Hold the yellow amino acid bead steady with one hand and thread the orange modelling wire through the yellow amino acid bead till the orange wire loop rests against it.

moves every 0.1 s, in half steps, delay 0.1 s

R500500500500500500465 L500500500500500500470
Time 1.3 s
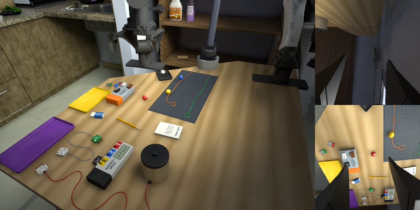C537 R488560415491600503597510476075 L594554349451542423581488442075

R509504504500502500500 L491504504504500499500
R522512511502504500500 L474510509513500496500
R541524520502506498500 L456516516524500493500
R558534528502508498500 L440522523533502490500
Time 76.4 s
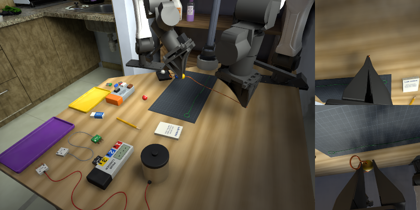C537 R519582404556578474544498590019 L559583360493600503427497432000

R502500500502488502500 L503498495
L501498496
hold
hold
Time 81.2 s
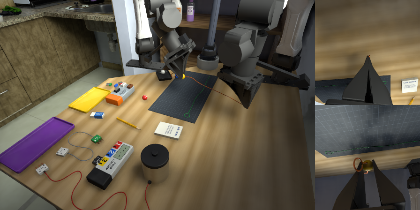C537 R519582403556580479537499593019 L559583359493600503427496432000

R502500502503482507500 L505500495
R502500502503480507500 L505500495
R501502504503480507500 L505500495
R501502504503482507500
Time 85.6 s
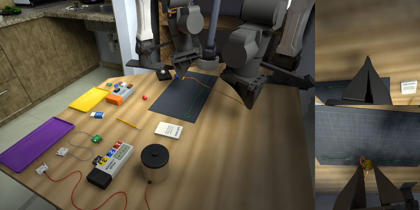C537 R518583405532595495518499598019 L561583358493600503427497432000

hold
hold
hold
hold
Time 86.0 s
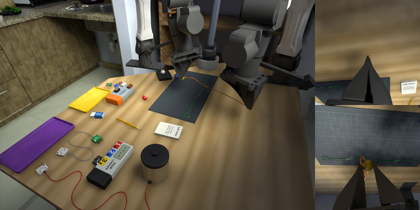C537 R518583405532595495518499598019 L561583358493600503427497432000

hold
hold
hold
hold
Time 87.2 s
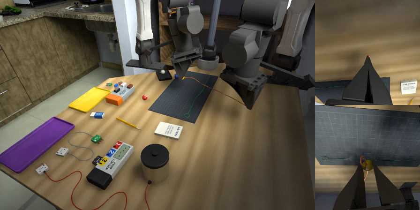C537 R518583405532595495518499598019 L561583358493600503427497432000

hold
hold
hold
hold
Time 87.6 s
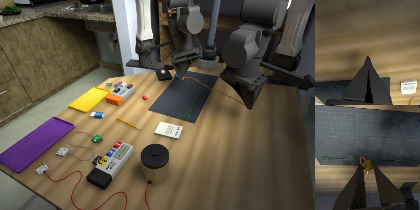C537 R518583405532595495518499598019 L561583358493600503427497432000

hold
hold
hold
hold
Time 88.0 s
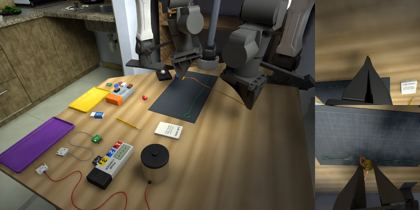C537 R518583405532595495518499598019 L561583358493600503427497432000

hold
hold
hold
hold
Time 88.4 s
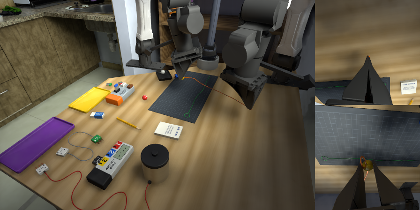C537 R518583405532595495518499598019 L561583358493600503427497432000

hold
hold
hold
hold
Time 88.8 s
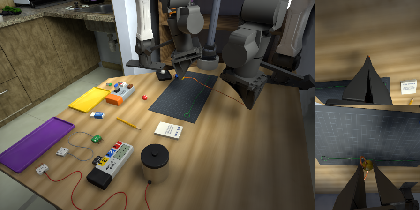C537 R518583405532595495518499598019 L561583358493600503427497432000

hold
hold
hold
hold
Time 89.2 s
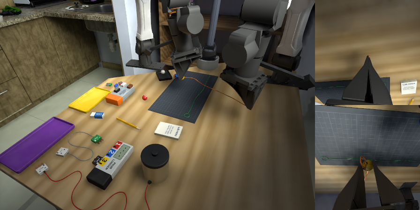C537 R518583405532595495518499598019 L561583358493600503427497432000

hold
hold
hold
hold
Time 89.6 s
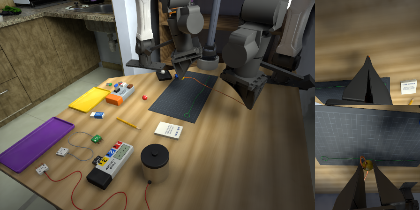C537 R518583405532595495518499598019 L561583358493600503427497432000

hold
hold
hold
hold
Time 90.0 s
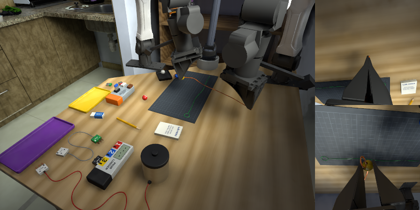C537 R518583405532595495518499598019 L561583358493600503427497432000

hold
hold
hold
hold
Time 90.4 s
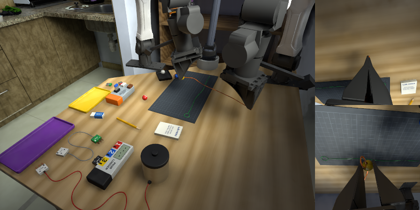C537 R518583405532595495518499598019 L561583358493600503427497432000

hold
hold
hold
hold
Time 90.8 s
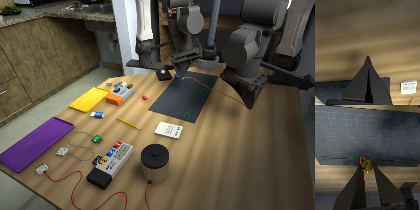C537 R518583405532595495518499598019 L561583358493600502427497432000

hold
hold
hold
hold
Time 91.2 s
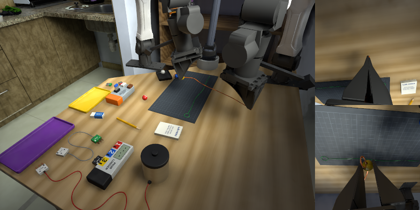C537 R518583405532595495518499598019 L561583358493600502427497432000

hold
hold
hold
hold
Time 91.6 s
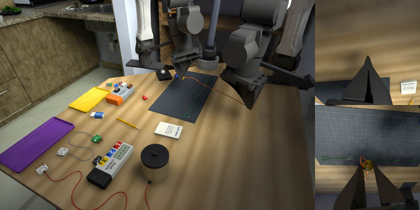C537 R518583405532595495518499598019 L561583358493600502427497432000

hold
hold
hold
hold
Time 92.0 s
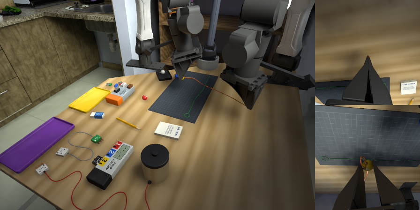C537 R518583405532595495518499598019 L561583357493600502427497432000

hold
hold
hold
hold
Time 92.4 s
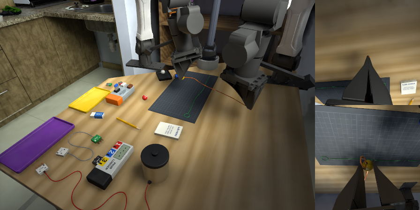C537 R518583405532595495518499598019 L561583357493600502427497432000

hold
hold
hold
hold
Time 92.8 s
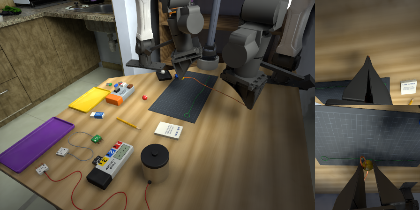C537 R518583405532595495518499598019 L561583357493600502427497432000

hold
R503514495 L498510502
R503528495 L498524502
R503542495 L500540502
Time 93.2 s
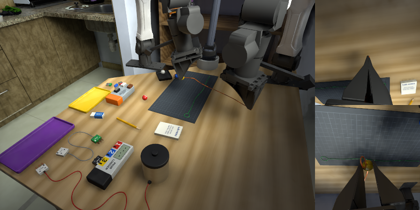C537 R518584405532595496518498598019 L561583358493600502427497432000

R501550494 L498552500
R501552494 L496554499
R503548495 L496548499
R503536495 L498536500
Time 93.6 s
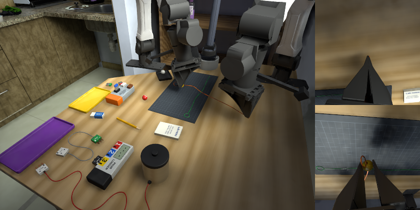C537 R518593405532595496518498598019 L561592357493600502427496432000

R503526495 L498528502
R503518495 L496520501
R503512495 L496516501
R503508495
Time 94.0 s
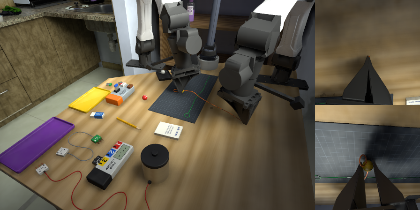C537 R518598405532595496518498598019 L561597357493600502427496432000

hold
L498502500
hold
hold
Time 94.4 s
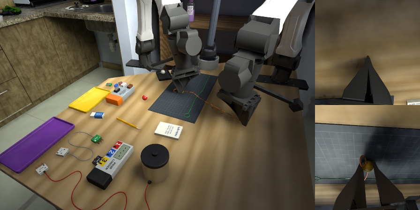C537 R518599405532595496518498598019 L561598357493600503427497432000

hold
hold
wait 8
L496502499500500502524
hold
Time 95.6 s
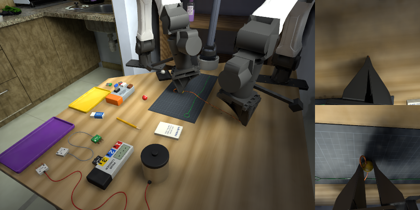C537 R518599405532595496518498598019 L561598357493600503427497432000

hold
hold
L498500500
L498484500
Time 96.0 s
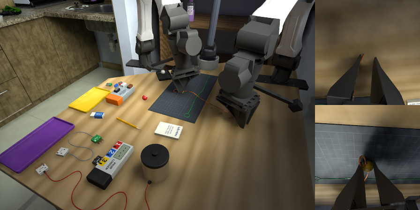C537 R518599405532595496518498598019 L561599357493600503427497432024

L498466498500500500540
L508440502500500500540
L518420510500500500536
L531414518
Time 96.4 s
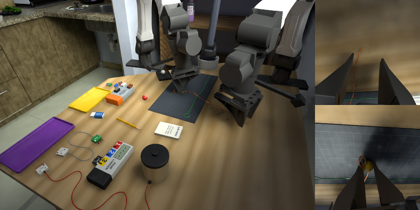C537 R518599405532595496518498598019 L561593357493600503427497432061

L540418522
L543432521
L536446515
L521466508
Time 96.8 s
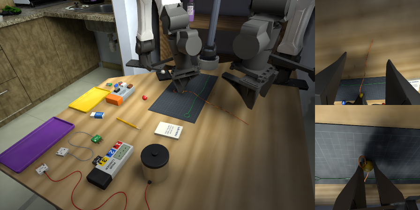C537 R518599405532595496518498598019 L568578361493600503427497432075

L509484504
hold
hold
R503502495498500500519
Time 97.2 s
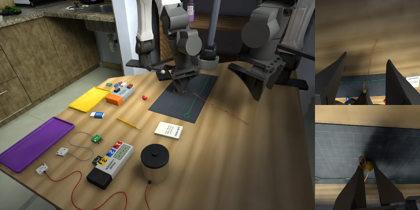C537 R518599405532595496518498598019 L571574362493600503427496432075

hold
hold
hold
hold
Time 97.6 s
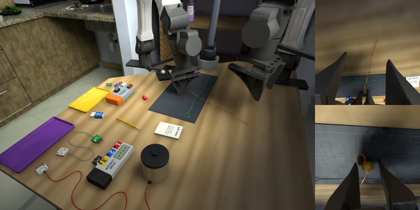C537 R518599405532595496518498598038 L571574362493600503427497432075

R501486496
R503466496498500500537
R495440503
R485422511
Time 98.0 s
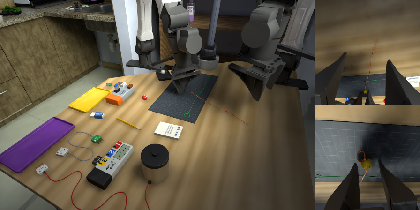C537 R519596404533594495518499598049 L571574362493600503427497432075

R475416525
R465420534
R462432535
R468446528
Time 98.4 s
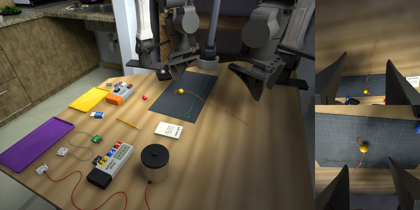C537 R514582408532594494518500598075 L571574362493600503427497432075

R480464518
hold
hold
hold
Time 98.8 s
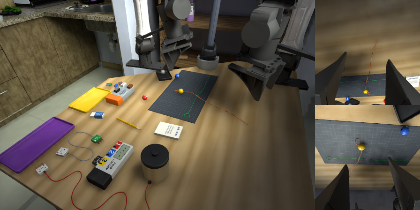C537 R510574412532595494519499598075 L571574362493600503427497432075

hold
hold
hold
hold
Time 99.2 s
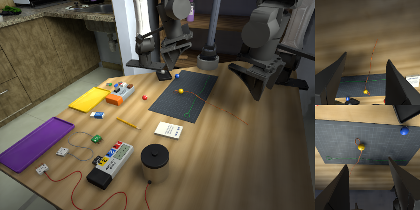C537 R510574412532595494519499598075 L571574362493600503427496432075

hold
hold
hold
hold
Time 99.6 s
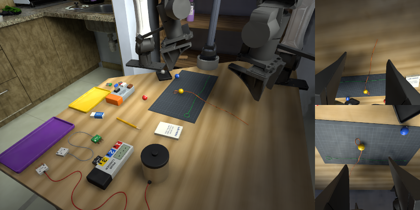C537 R510574412532595494519499598075 L571574362493600503427496432075

done
